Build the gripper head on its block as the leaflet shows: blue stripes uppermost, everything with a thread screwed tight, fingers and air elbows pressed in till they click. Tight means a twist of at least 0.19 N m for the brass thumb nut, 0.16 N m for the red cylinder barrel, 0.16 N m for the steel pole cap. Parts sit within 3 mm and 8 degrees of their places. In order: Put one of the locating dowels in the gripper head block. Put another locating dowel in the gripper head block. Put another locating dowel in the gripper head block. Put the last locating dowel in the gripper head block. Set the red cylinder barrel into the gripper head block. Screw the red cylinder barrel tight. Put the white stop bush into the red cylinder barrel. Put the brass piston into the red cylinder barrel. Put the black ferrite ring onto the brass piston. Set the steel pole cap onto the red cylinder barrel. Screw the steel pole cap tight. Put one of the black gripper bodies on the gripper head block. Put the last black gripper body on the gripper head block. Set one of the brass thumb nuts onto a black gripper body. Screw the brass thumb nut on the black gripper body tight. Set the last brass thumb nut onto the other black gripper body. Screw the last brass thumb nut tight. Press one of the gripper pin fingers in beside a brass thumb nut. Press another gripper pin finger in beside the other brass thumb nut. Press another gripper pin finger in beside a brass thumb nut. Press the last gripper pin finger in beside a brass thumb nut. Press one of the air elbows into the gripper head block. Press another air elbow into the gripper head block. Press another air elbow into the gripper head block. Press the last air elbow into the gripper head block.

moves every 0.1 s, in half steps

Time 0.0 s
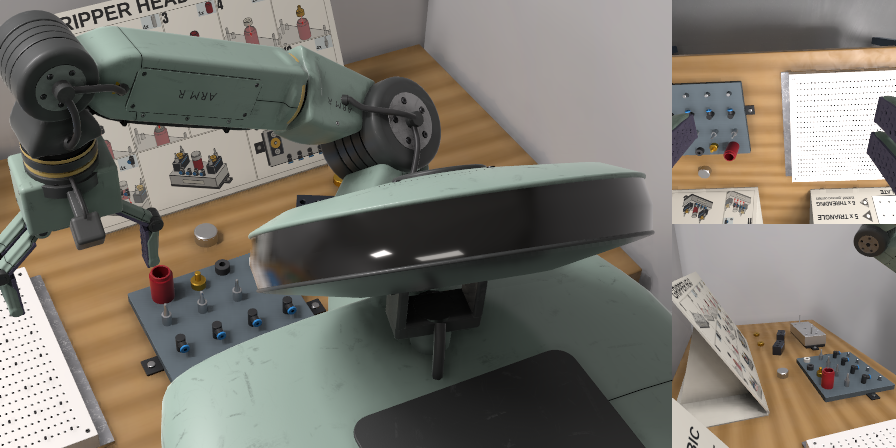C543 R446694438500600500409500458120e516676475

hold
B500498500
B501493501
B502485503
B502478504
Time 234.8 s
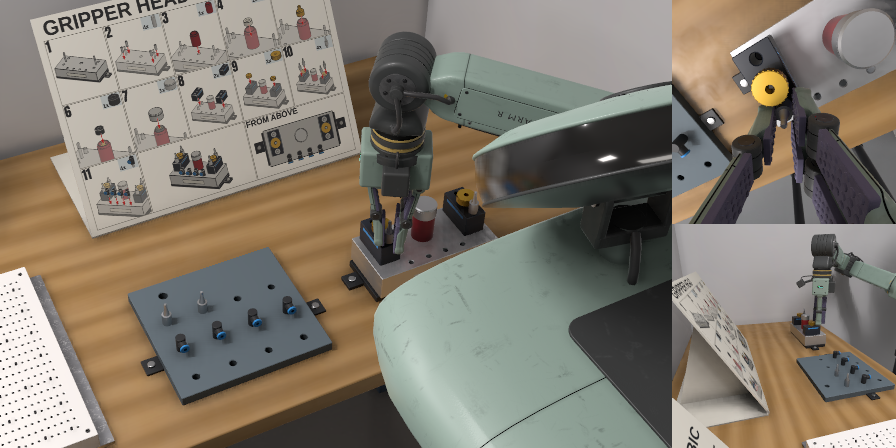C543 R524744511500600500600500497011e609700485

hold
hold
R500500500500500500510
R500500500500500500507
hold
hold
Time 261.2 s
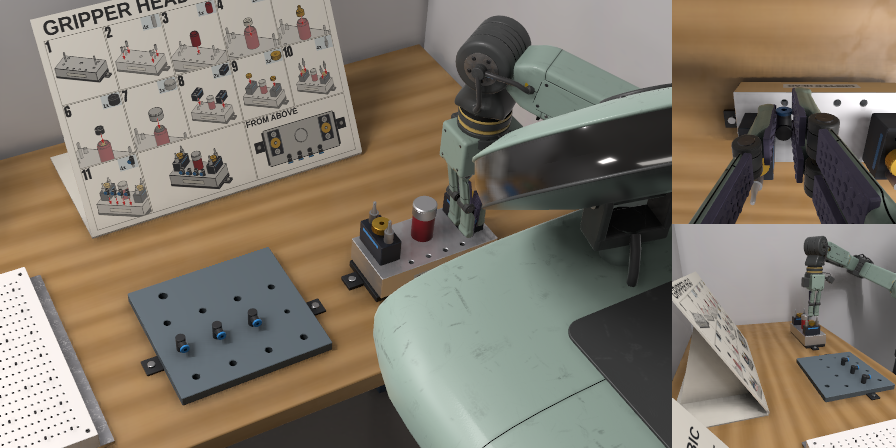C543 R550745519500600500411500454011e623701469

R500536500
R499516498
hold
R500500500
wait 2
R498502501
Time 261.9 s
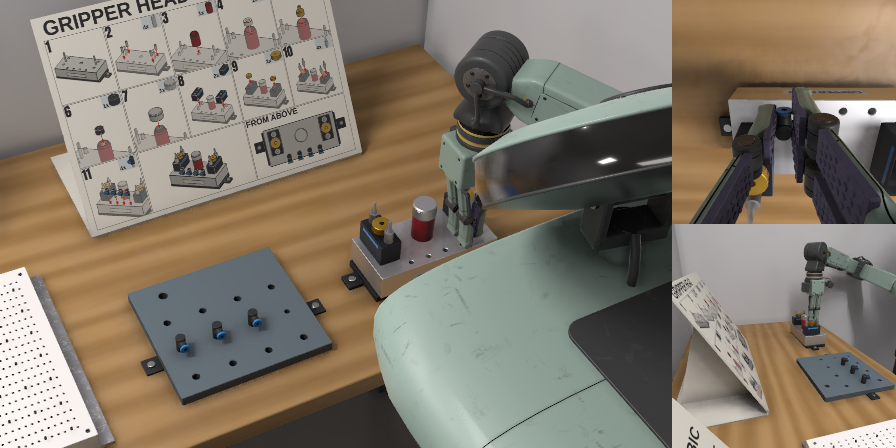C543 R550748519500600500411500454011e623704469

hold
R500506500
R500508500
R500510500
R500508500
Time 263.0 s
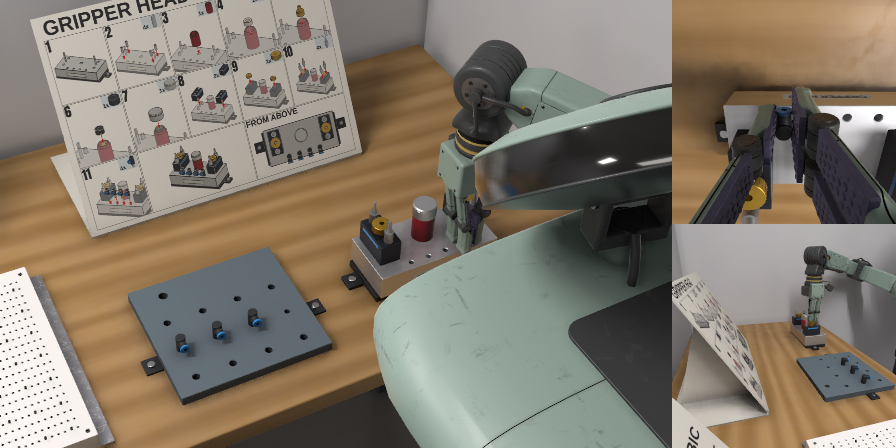C543 R550751519500600500411500454011e624706469

R500508500
R500510500
R498512501
R498516501
hold
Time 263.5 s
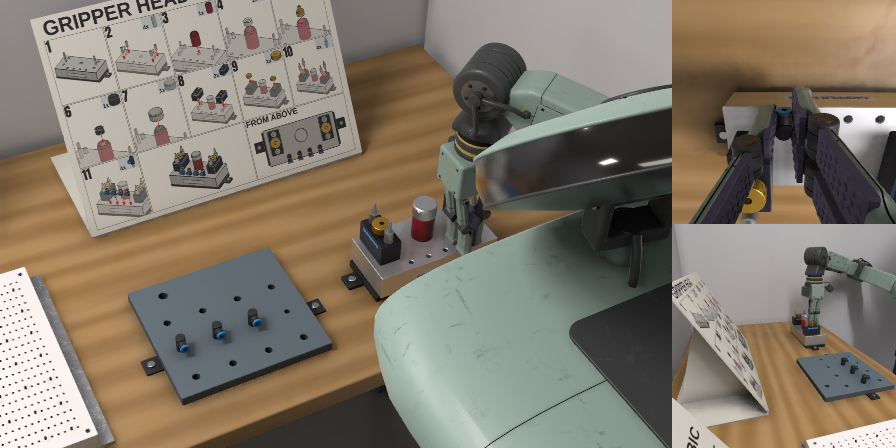C543 R550752518500600500411500454011e624706469

R501516502
R501514502
R499510503
R498504501
R498500501
R500496500
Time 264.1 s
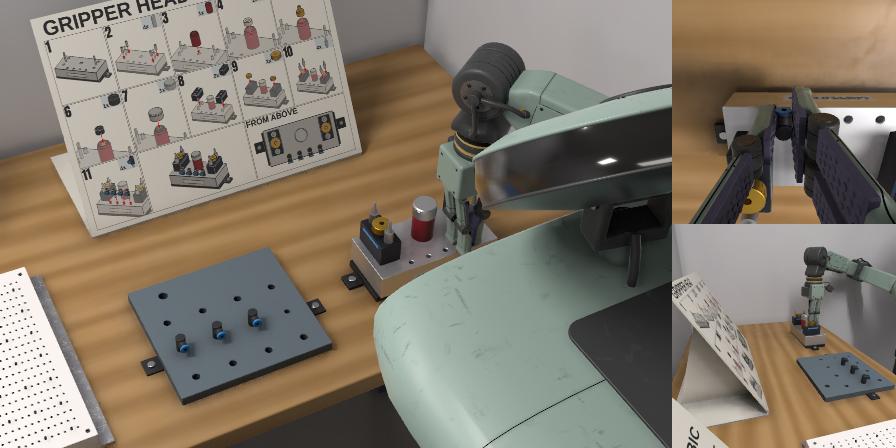C543 R550752519500600500411500454011e624706469

hold
hold
R500500500500500500500
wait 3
R500500500500500500510
R500500500500500500504
hold
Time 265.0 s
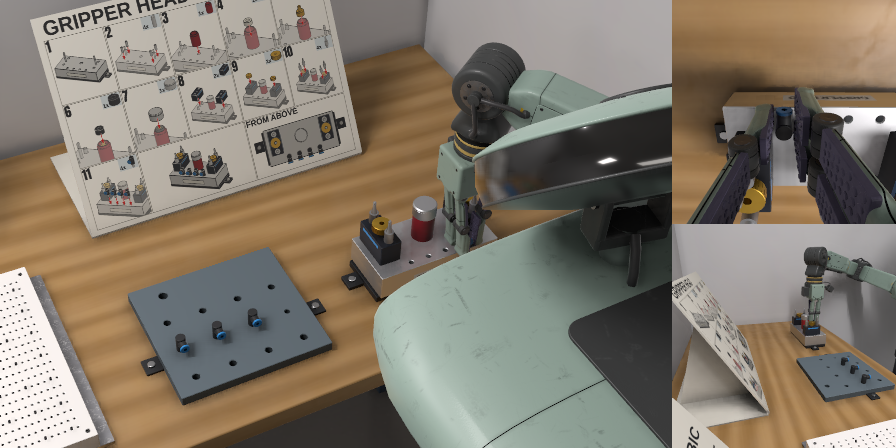C543 R550752519500600500411501454015e624706469

hold
R500492500
R500474500
R498452501
R491426499
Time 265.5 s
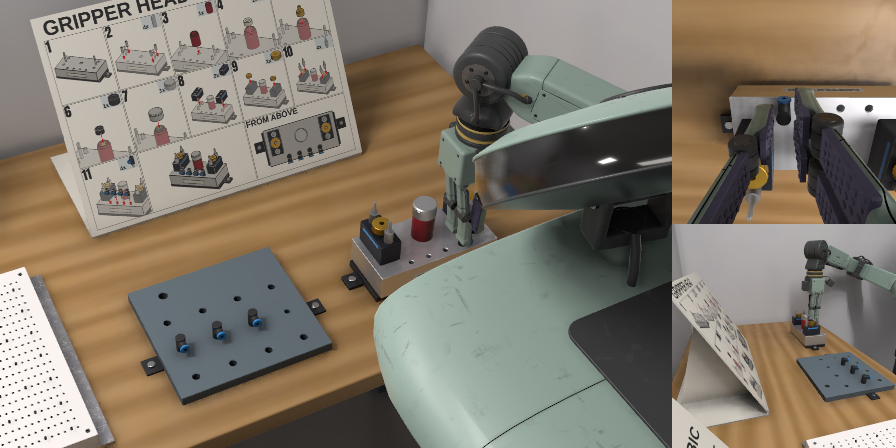C543 R549744519500600500411500454015e623703469

R476420489
R446440475
R420464466500500500508
R406482460e453462538
R403494459e449464539
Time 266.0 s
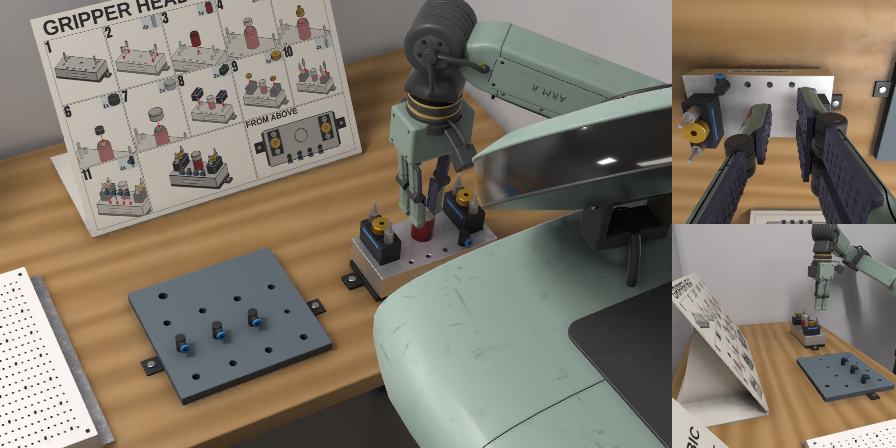C543 R531732510501600501411501454022e614692476

R405500459e446468540
R405502459e442472541
R403504459e434474542
R403506459e428500556
R405506459499500503500e422508558
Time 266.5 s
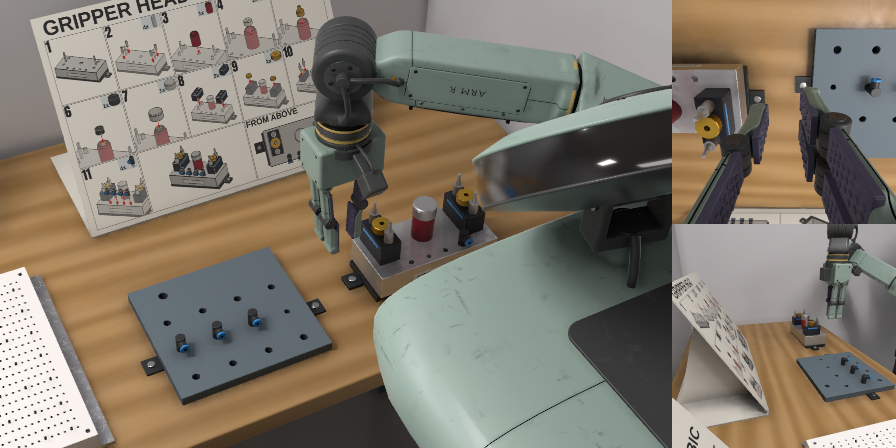C543 R506733499501600501411501454023e596686488

R405508459e418508553
R405514459e410516553
R415530464e417518543
R430554472
R454566481
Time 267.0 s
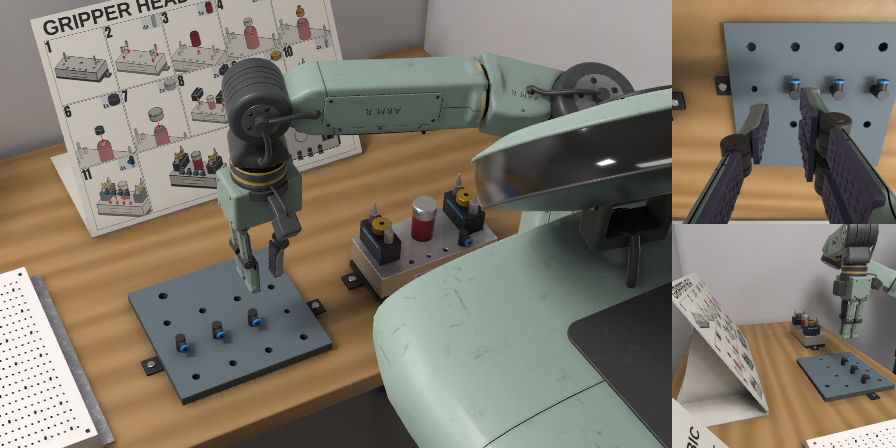C543 R484742489501600500411501454023e574689500

R478568490
R496560499
R503542501
R503526501
R502512499
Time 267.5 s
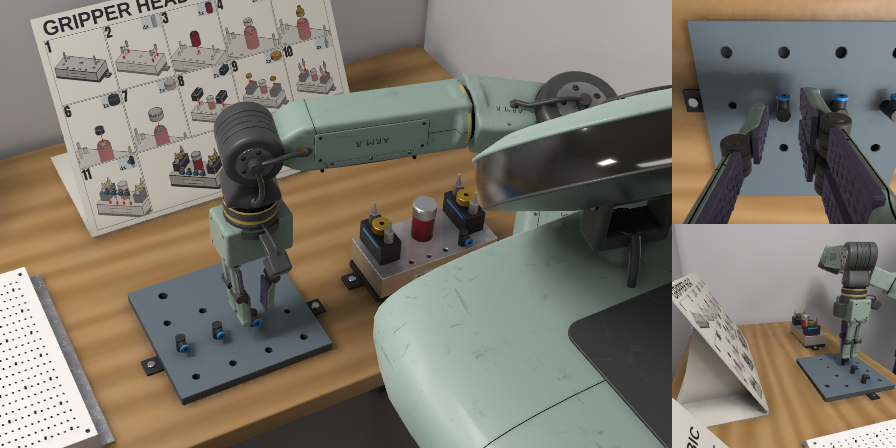C543 R482754489500600500411500454023e571694503

hold
hold
R500514500
R500528500
R500530500
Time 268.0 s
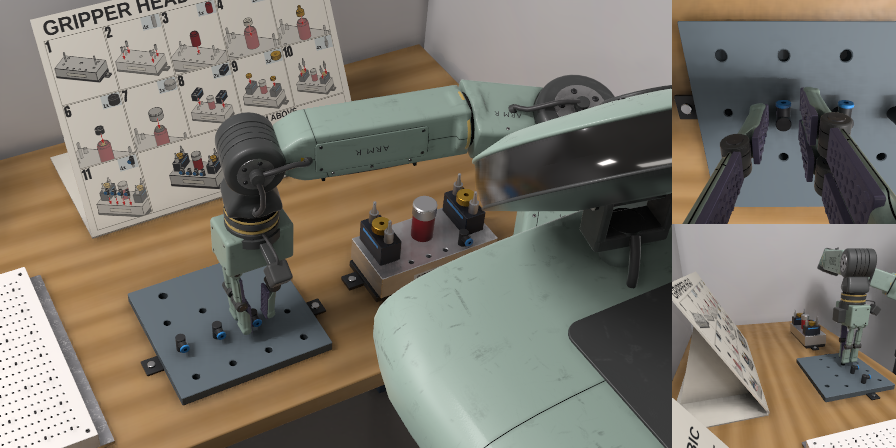C543 R482758489500600500411500454023e572696503

R500522500
R500512500
hold
hold
R502500499500498500477
hold
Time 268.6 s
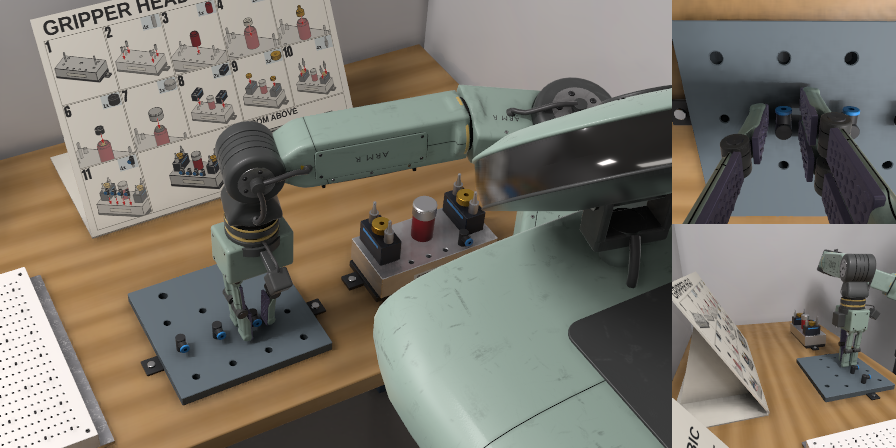C543 R482760489500600500412500453022e572697504

hold
hold
hold
hold
hold
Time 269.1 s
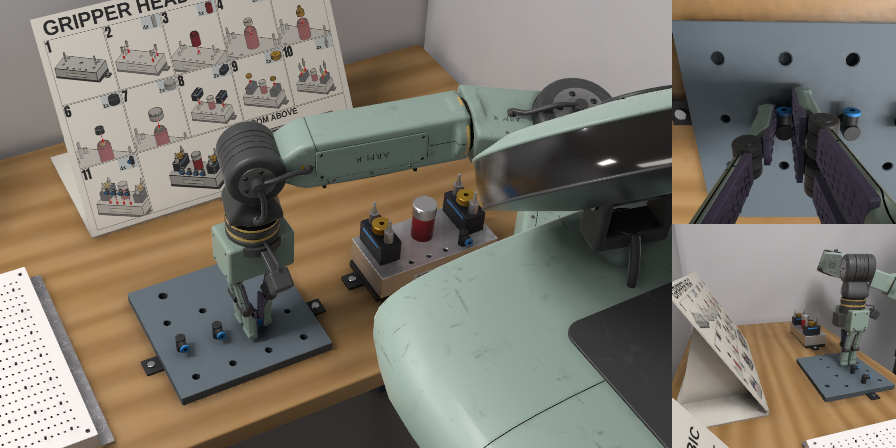C543 R483760489500600500412500453011e572697504

hold
R500478500
R503454501
R518430509
R536420516
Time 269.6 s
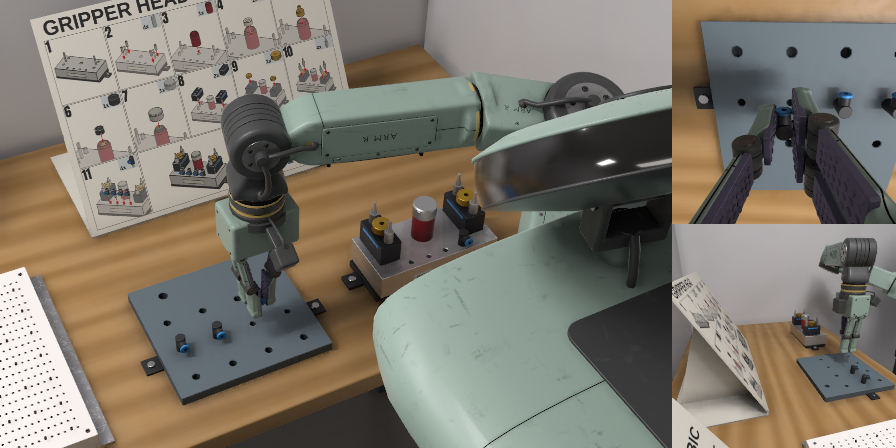C543 R485749490499600500412500453011e574694502

R563426526
R584442534
R597454541e586502460
R597462543499502498500e581504458
R599464542e578510455
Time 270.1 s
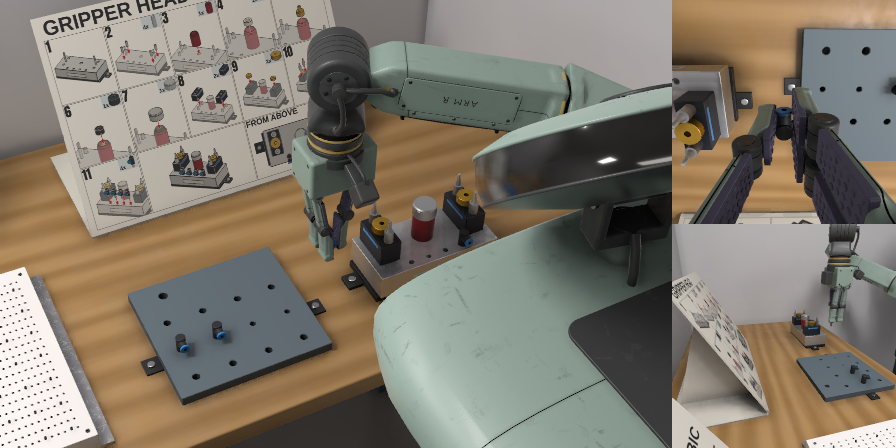C543 R508734500499600500411499454011e594693493

R601466542e572514454
R599468542e566496444
R602470543e563482434
R601478542e555496443
R597492541e550500445
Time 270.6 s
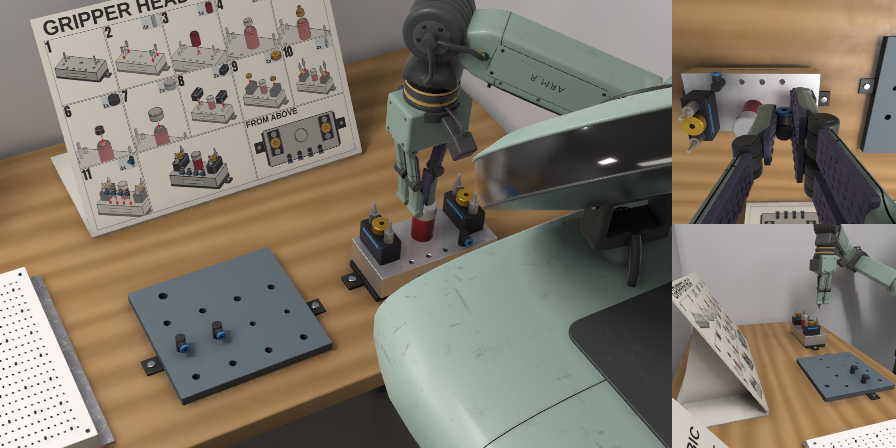C543 R535727511499600500411499454011e612693478

R578530534e541502449
R548566520e532520469
R522582510e522534489
R505576503
R500556500
